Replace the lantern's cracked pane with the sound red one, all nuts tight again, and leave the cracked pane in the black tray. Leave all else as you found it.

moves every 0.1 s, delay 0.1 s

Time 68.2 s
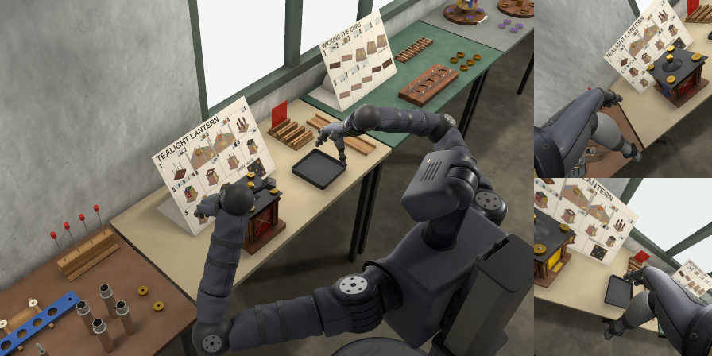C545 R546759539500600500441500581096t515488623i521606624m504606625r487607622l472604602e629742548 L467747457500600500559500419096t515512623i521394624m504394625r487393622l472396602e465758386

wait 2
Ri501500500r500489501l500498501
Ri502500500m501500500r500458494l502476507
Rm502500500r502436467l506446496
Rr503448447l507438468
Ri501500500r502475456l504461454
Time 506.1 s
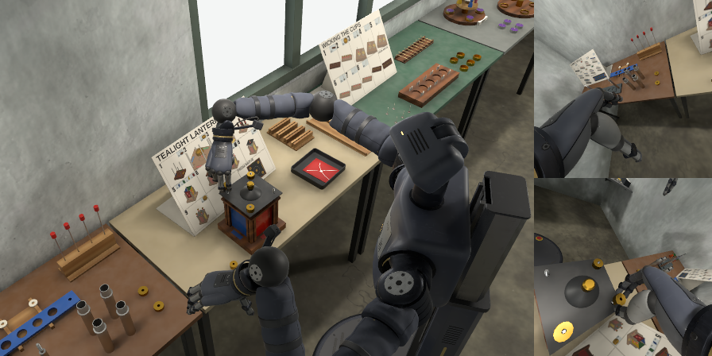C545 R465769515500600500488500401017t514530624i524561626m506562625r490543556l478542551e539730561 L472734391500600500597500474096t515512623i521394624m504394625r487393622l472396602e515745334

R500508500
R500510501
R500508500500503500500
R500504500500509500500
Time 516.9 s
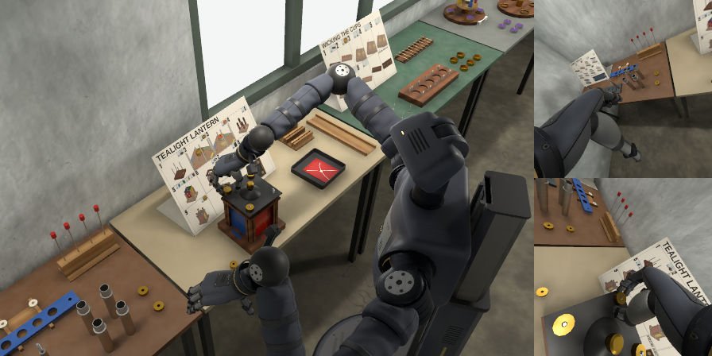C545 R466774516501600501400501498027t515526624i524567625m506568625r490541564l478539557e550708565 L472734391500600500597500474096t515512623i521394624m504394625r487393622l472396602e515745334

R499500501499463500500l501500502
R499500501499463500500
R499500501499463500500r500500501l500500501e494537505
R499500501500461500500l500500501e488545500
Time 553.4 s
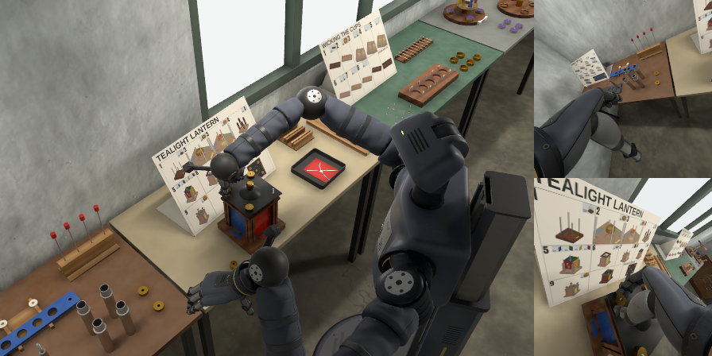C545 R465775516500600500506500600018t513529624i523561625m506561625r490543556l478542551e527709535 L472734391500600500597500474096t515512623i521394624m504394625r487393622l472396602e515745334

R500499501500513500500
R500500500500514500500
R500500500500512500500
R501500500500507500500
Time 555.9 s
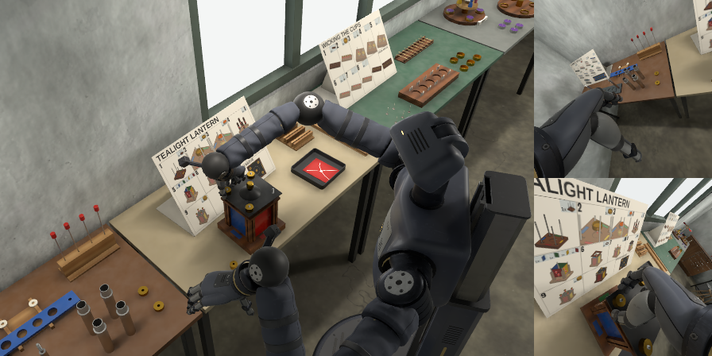C545 R465774516500600500527500596040t515519625i524574626m506574626r490540566l479539560e525711532 L472734391500600500597500474096t515512623i521394624m504394625r487393622l472396602e515745334

R501473494500494500500
R502463485500488500500e508476496
R504457474500482500500e509471492
R505459462500478500500
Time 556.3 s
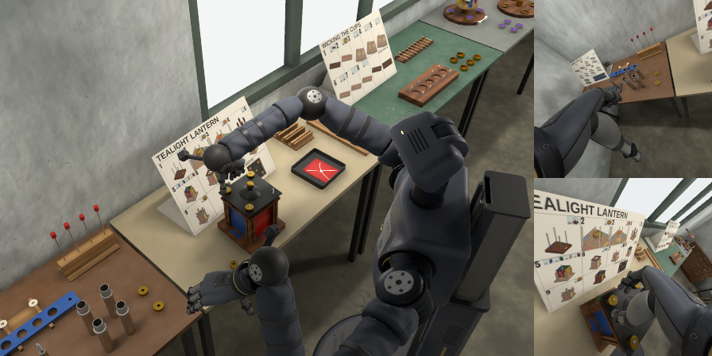C545 R465764513500600500518500598040t515519625i524574626m506574626r490540566l479539560e527705531 L472734391500600500597500474096t515512623i521394624m504394625r487393622l472396602e515745334

R506468454500477500500
R506487452500477500500
R506510454500478500500
R505531461500479500500e494507490
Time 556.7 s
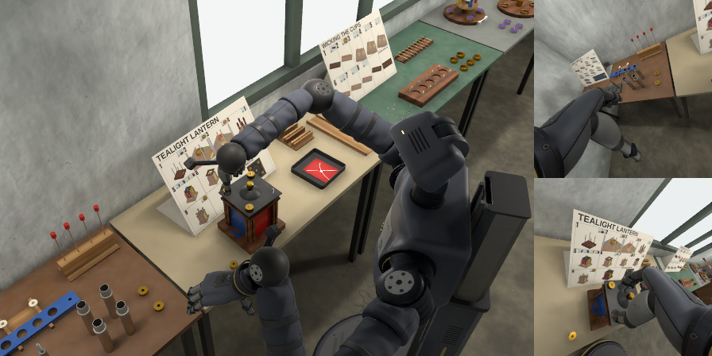C545 R468751494500600500484500599040t515519625i524574626m506574626r490540566l479539560e529696525 L472734390500600500597500474096t515512623i521394624m504394625r487393622l472396602e515745334

R503546471499478500500e492513496
R502554480499477500500e492519503
R502558486500476500500
R502559491500476500500
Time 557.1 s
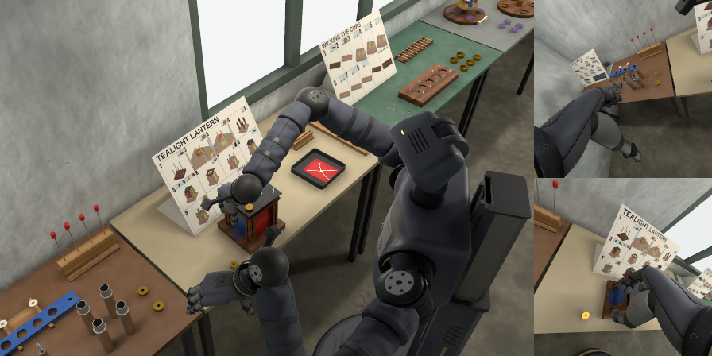C545 R469768481500600501453500588040t515519625i524574626m506574626r490540566l479539560e526702523 L472734390500600500597500474096t515512623i521394624m504394625r487393622l472396602e515745334

R501559494499477500500
R501558496499478500500e494526509
R501556498500478500500e495532511
R501548499500481500500e497536515
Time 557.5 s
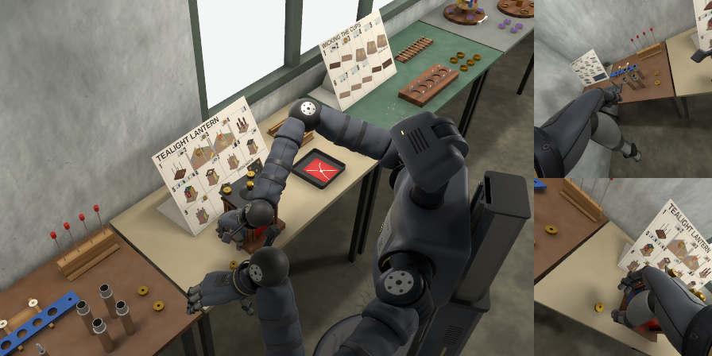C545 R470794477501600501425500566040t515519625i524574626m506574626r490540566l479539560e522713526 L472734391500600500597500474096t515512623i521394624m504394625r487393622l472396602e515745334

R501537500499486500500e499532514
R500523501499491501500e500522509
R500510501
hold
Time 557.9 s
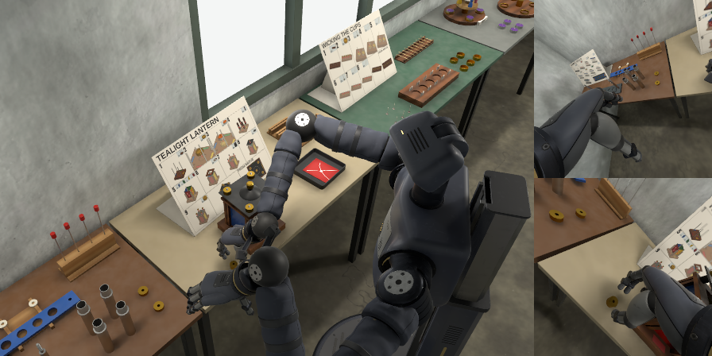C545 R470809477501600500413501549040t515519625i524574626m506574626r490540566l479539560e521726531 L472734391500600500597500474096t515512623i521394624m504394625r487393622l472396602e515745334

hold
R500500500
R500503501t500506500i500494500m500494500
R500510501e500515503
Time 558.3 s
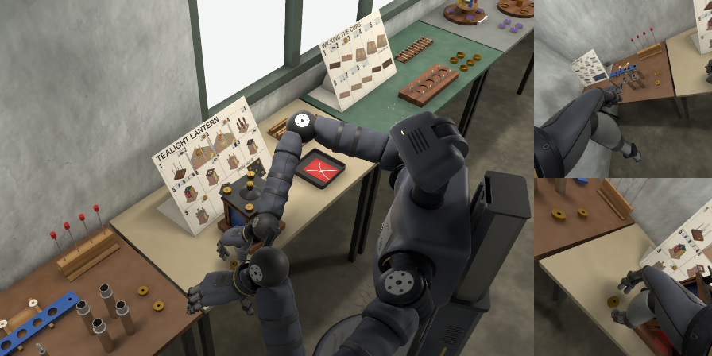C545 R470811477500600500412500547040t515519625i524574626m506574626r490540566l479539560e522727532 L472734390500600500597500474096t515512623i521394624m504394625r487393622l472396602e515745334

R500514501t500506500i500493500m500494500e500522504
R500516501t500505500i500493500m500494500
R499512500t500505500i500493500m500494500
Rt500505500i500493500m500494500
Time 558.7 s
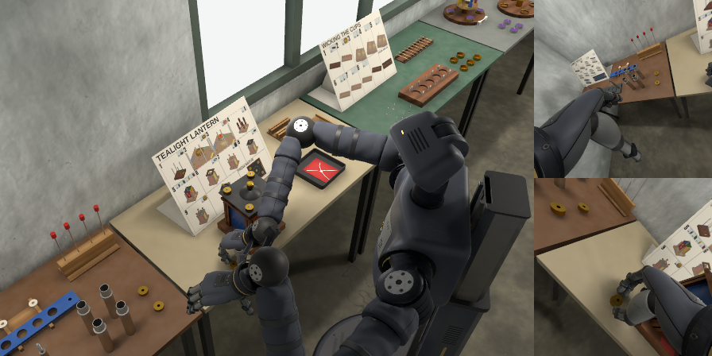C545 R470816477500600500412500548026t515526625i524566626m506567626r490540566l479539560e521733533 L472734391500600500597500474096t515512623i521394624m504394625r487393622l472396602e515745334

Rt500505500i500493500m500494500
Rt500500499i500498499m500494499
R501500501m500497499
Rt501509498i499495498l500500499
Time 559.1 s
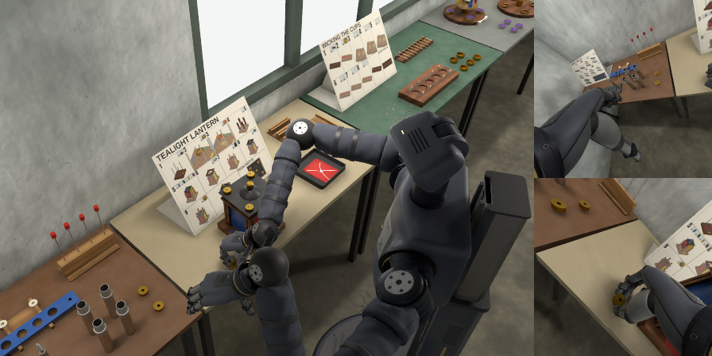C545 R470817477500600500412500548018t514528625i525561627m506560626r490540566l479539560e521735532 L472734391500600500597500474096t515512623i521394624m504394625r487393622l472396602e515745334

R500500500t502515497i499493499m500498499r500500497l500500497
Ri499493499l501500497
Rt501512497i498492498m500496498r500500497
Rr500500497l501501498
